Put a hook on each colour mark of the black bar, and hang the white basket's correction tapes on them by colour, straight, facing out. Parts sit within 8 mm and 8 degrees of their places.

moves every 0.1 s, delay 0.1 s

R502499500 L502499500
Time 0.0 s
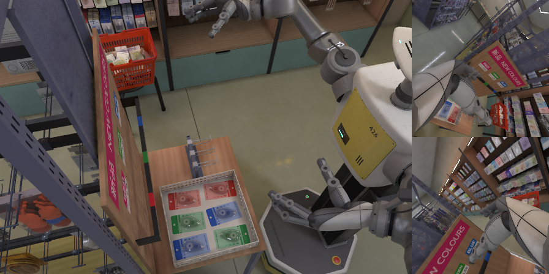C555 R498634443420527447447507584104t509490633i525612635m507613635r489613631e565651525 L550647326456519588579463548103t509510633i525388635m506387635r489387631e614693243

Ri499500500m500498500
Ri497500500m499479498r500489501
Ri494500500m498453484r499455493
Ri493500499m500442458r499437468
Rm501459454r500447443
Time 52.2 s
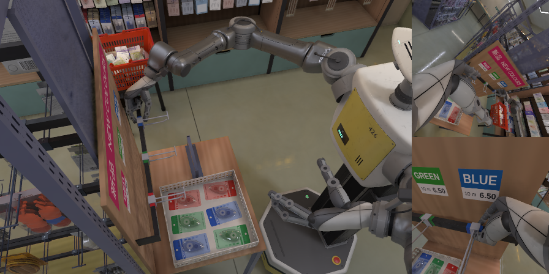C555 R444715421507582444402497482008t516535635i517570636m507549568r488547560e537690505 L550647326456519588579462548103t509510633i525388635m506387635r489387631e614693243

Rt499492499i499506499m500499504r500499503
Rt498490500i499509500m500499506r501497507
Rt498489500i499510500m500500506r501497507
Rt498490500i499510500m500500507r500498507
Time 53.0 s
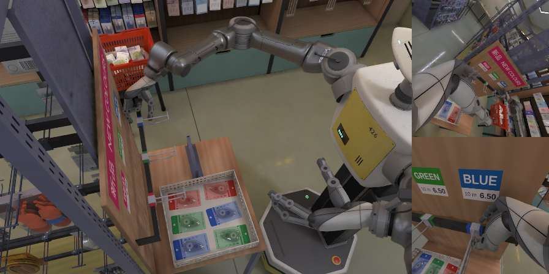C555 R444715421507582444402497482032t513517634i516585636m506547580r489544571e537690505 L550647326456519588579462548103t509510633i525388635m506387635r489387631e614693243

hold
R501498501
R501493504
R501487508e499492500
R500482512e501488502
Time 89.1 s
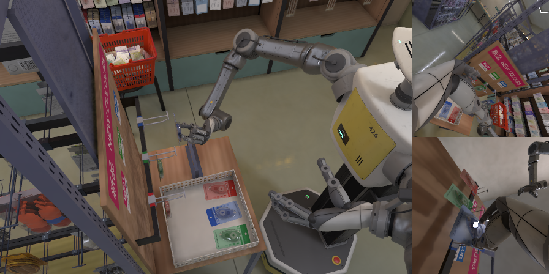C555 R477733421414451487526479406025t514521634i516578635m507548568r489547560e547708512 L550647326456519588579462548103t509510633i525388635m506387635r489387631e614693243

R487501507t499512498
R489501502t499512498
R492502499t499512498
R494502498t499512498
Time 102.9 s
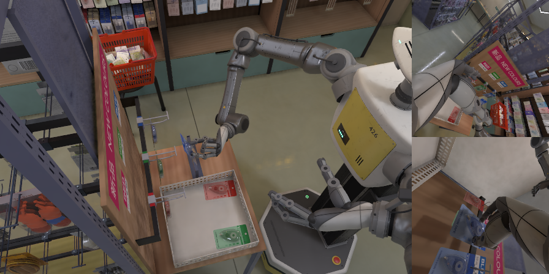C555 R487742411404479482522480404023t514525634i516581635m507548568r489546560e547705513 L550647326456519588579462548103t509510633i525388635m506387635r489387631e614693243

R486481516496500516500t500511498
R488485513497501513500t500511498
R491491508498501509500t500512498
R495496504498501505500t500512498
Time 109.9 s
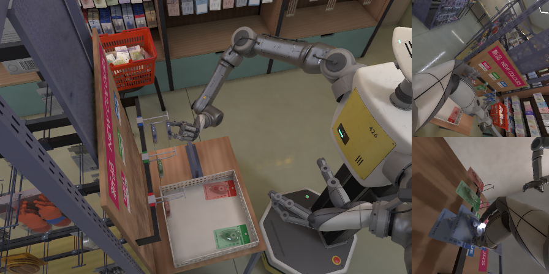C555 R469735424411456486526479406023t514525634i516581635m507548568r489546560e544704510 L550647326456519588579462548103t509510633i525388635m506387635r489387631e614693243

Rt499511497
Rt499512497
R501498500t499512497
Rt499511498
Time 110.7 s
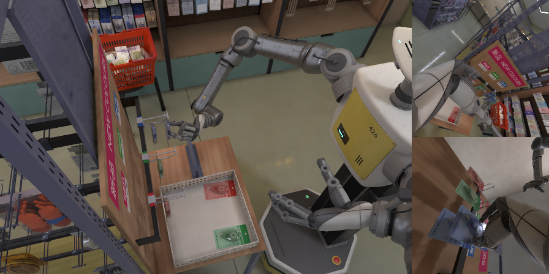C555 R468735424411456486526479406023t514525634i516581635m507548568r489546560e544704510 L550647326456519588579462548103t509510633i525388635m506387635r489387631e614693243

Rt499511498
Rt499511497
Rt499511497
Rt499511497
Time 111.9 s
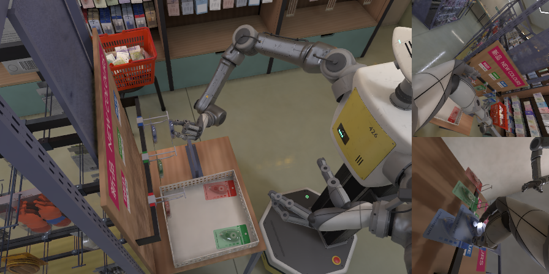C555 R474734423411456486525479406023t514525634i516581635m507548568r489546560e546704512 L550647326456519588579463548103t509510633i525388635m506387635r489387631e614693243

R516498489500499500500t499511497
R514498490t499511497e497502496
R512498492t499511498e497501496
R508498495t499511498
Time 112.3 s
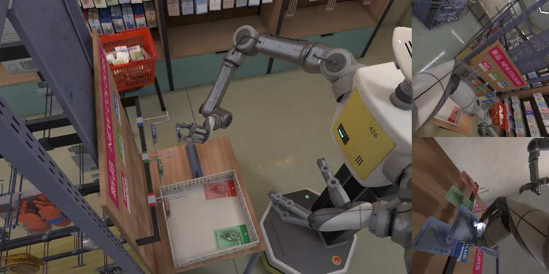C555 R479733419411456485526479406023t514525634i516581635m507548568r489546560e546704512 L550647326456519588579462548103t509510633i525388635m506387635r489387631e614693243

Rt499511498
Rt499512498
Rt499512498
R500499501t499511498
R496499505t499511498
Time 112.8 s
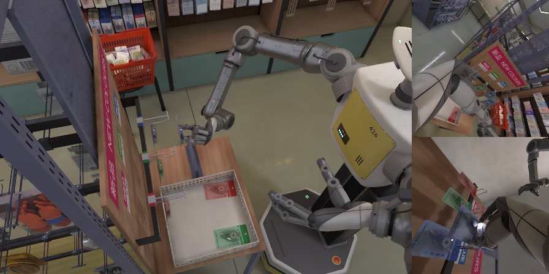C555 R481733418411456485526479406023t514525634i516581635m507548568r489546560e546704512 L550647326456519588579462548103t509510633i525388635m506387635r489387631e614693243

R492499511t499511498
R489499515t499511498
R487499515t499512497
R487499510t499512497
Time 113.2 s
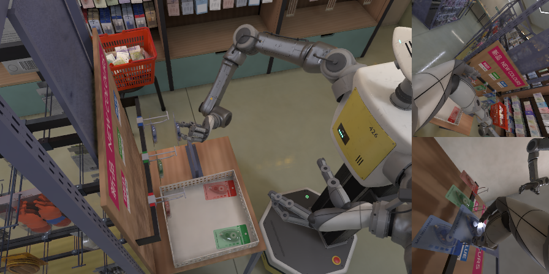C555 R476733423411456485526479406023t514525634i516581635m507548568r489546560e546703513 L550647326456519588579462548103t509510633i525388635m506387635r489387631e614693243

R489500503t499512498
R491501499t499511498
R493501499t499511498
R495501498t499511497
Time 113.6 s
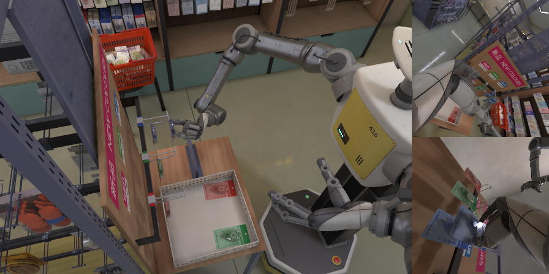C555 R471734424411456485526479406023t514525634i516581635m507548568r489546560e545703511 L550647326456519588579462548103t509510633i525388635m506387635r489387631e614693243

R496502499t499511497
Rt499511498
Rt499511498
R501499500t499511498
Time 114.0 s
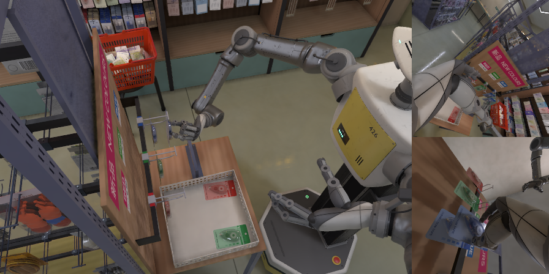C555 R470735424411456485526479406023t514525634i516581635m507548568r489546560e544704510 L550647326456519588579462548103t509510633i525388635m506387635r489387631e614693243

Rt499512498
Rt499512498
R501498500t499511498
R501497500t499511497
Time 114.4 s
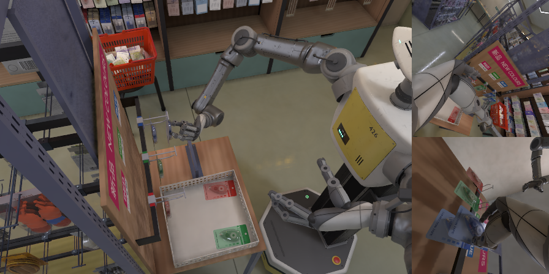C555 R470734424411456485526479406023t514525634i516581635m507548568r489546560e544704510 L550647326456519588579462548103t509510633i525388635m506387635r489387631e614693243

R500497500t499511497
R499498500t499511497
R499499500t499511498
R499500499t499511498
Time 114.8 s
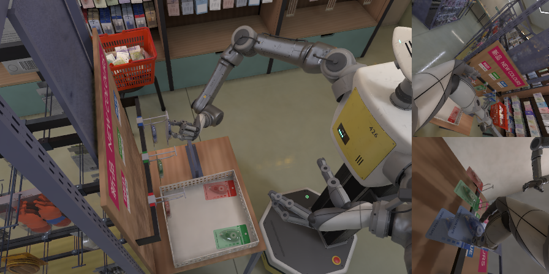C555 R469734424411456485526479406023t514525634i516581635m507548568r489546560e544704510 L550647326456519588579462548103t509510633i525388635m506387635r489387631e614693243

Rt499511498
Rt499512498
Rt499511498
Rt499511498
Rt499511498
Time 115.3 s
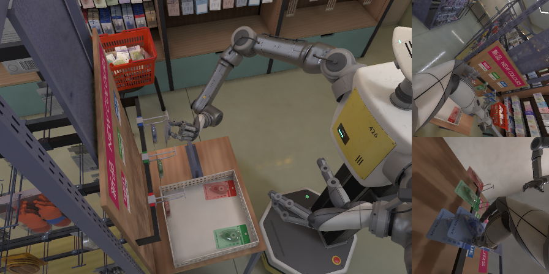C555 R469734423411456485526479406023t514525634i516581635m507548568r489546560e544704510 L550647326456519588579462548103t509510633i525388635m506387635r489387631e614693243

R504497502t499511498
R508496502t499511498
R514496499t499512498
R518497496t499512498
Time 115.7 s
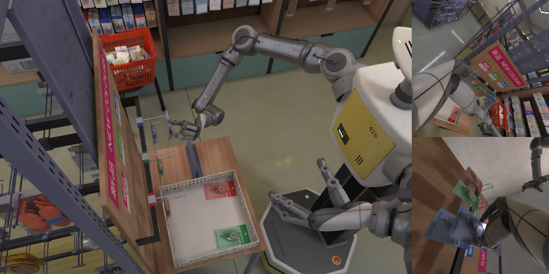C555 R472733423411456485526479406023t514525634i516581635m507548568r489546560e545703512 L550647326456519588579462548103t509510633i525388635m506387635r489387631e614693243

R520497492t499511497
R519497489t499511497
R517498489t499511497e498501498
R515498491500500500500t499511498
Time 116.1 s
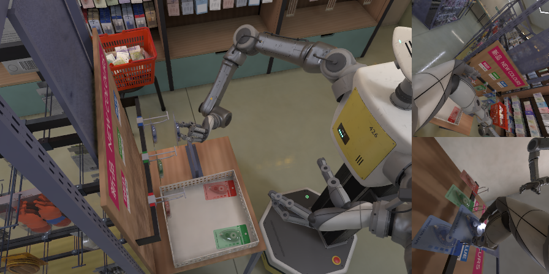C555 R479733419411456485526479406023t514525634i516581635m507548568r489546560e546704512 L550647326456519588579463548103t509510633i525388635m506387635r489387631e614693243

R510498494t499511498
Rt499511498
Rt499511498
Rt499511498
R500499501t499511498
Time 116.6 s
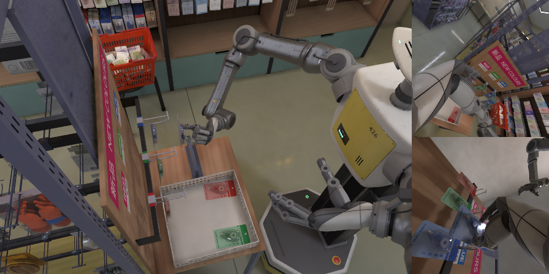C555 R481732418411456485526479406023t514525634i516581635m507548568r489546560e546704512 L550647326456519588579462548103t509510633i525388635m506387635r489387631e614693243

R497499504t499511498
R493500509501500499500t499511498
R490500513501499498500t499511498
R488499515t499511498
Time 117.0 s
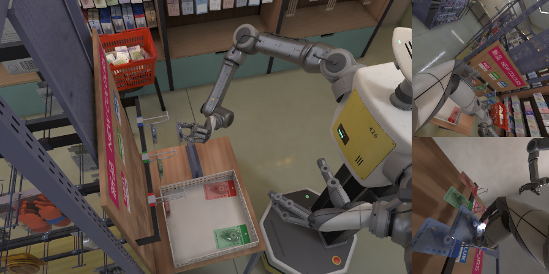C555 R478733421411458484526480406023t514525634i516581635m507548568r489546560e546702513 L550647326456519588579462548103t509510633i525388635m506387635r489387631e614693243

R487499513500499499500t499511498
R487500510500500498500t499511498
R489501505t499511498
R491501501t499512498
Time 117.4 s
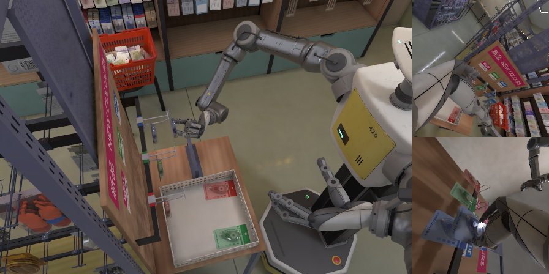C555 R472733425410460484526479406023t514525634i516581635m507548568r489546560e546701514 L550647326456519588579462548103t509510633i525388635m506387635r489387631e614693243

R494501498t499512497
R495501498t499511497
R496502499t499511497
R497502499t499511498
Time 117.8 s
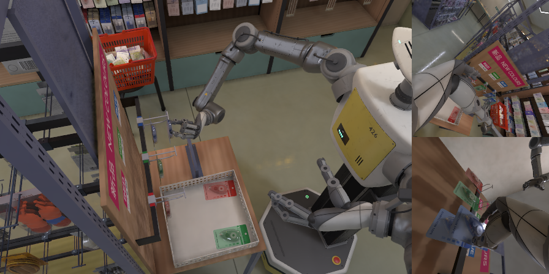C555 R469734425410460484526479406023t514525634i516581635m507548568r489546560e545702512 L550647326456519588579462548103t509510633i525388635m506387635r489387631e614693243

Rt499511498
R500499500t498511498
Rt499511498
Rt498511498
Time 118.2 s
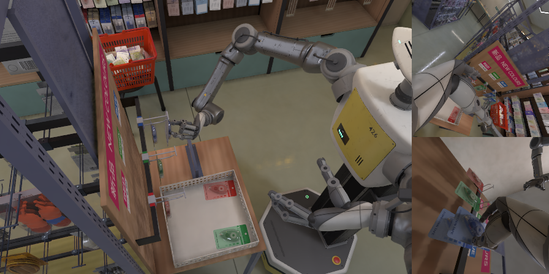C555 R469735424410460484526479406023t514525634i516581635m507548568r489546560e545702511 L550647326456519588579462548103t509510633i525388635m506387635r489387631e614693243

Rt498511498
R504498501t498511498
R508496502t498512498
R513496500t498512498
R517497496t498511497
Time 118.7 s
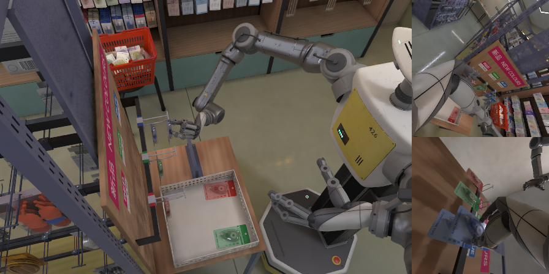C555 R472734425410460484526479406023t514525634i516581635m507548568r489546560e546701513 L550647326456519588579462548103t509510633i525388635m506387635r489387631e614693243

R518498492501499500500t498511497
R518497488t498511497
R516497487t498511498e497502496
R514498489t498511498
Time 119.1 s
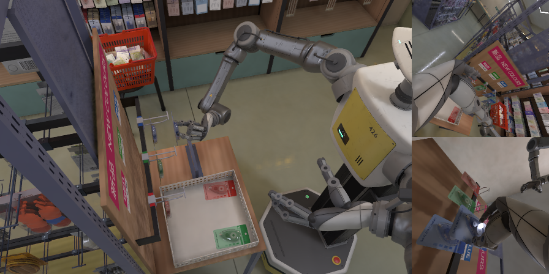C555 R478733421410460483527480406023t514525634i516581635m507548568r489546560e547702514 L550647326456519588579462548103t509510633i525388635m506387635r489387631e614693243

R509498494t498511498
Rt498512498
Rt498511498
R501499501500500501500t498511498
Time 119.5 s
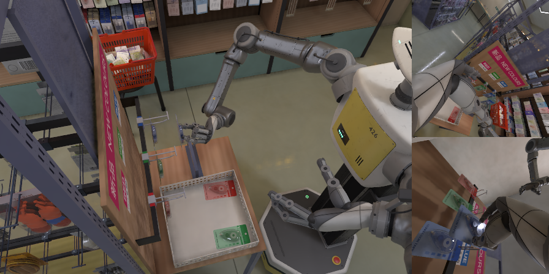C555 R481733419410460483527480406023t514525634i516581635m507548568r489546560e546702513 L550647326456519588579462548103t509510633i525388635m506387635r489387631e614693243

R500499501t498511497
R496500505t498511497
R491501509499500500500t498511497
R487501513t498511498
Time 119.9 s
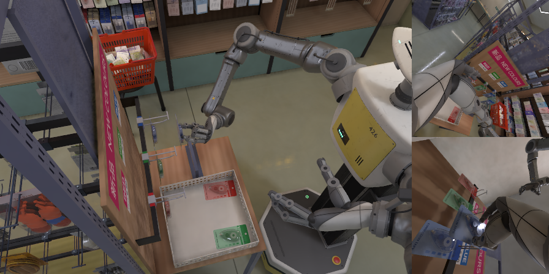C555 R479733420410460483527480406023t514525634i516581635m507548568r489546560e547702513 L550647326456519588579462548103t509510633i525388635m506387635r489387631e614693243

R485502514t498511498
R485502510499501500500t498511498
R487501504t498511498
R490501500t498511498
